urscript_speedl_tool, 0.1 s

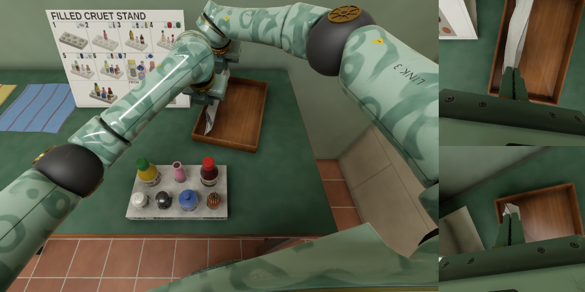R 18 400 605, 13 86 49, 97 -1 -23, 2. L -29 400 431, 10 91 41, 97 0 -24, 2. Base. Head -15 56. Camera 1326, 0 83 56, 100 0 0

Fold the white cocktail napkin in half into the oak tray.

speedl(in_tool([-0.027, 0.050, 0.041, 0.00, 0.00, 0.00]), a=5) # right
rq_move(255) # right
speedl(in_tool([-0.018, 0.058, 0.041, 0.00, 0.00, 0.00]), a=5) # left
rq_move(254) # left
set_base([0.000, 0.000, 0.00])
set_head([0.00, 0.00])
